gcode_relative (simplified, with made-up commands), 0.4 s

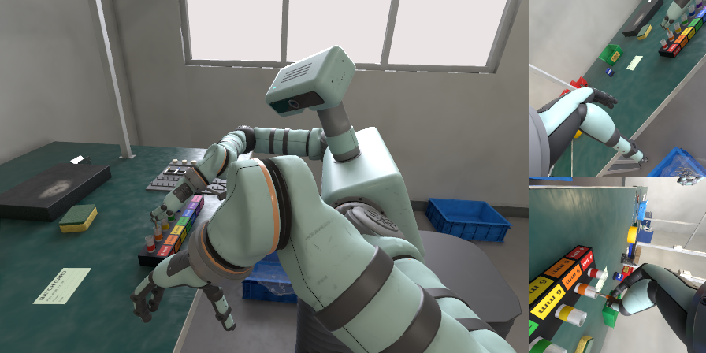R 588 130 99, 77 0 -64, 6 100 6, 0, tips 13 32 104, 14 47 104, 5 37 57. L 355 434 193, 0 0 -100, -100 0 0, 81, tips 13 10 103, 18 -89 104, 3 -90 105. Base. Camera 224 648 494, 17 -88 -44, -98 -19 1

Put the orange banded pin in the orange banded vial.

T1 G91 G1 X-0.6 Y-0.3 Z-17.1
